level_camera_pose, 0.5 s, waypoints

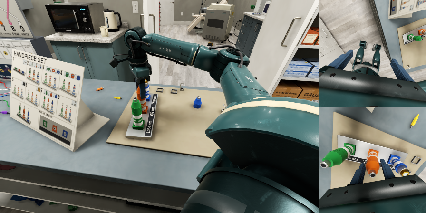R -77 329 516, 0 100 0, -39 0 92, 45. L -241 55 129, 0 100 0, 68 0 73, 110. Base. Head -47 38. Camera 456, 0 62 79, 100 0 0
R481582379500600500461500592045 L440514282500600500568500573110 B500500500 E500500

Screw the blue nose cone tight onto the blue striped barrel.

R489568381500600500445500583045
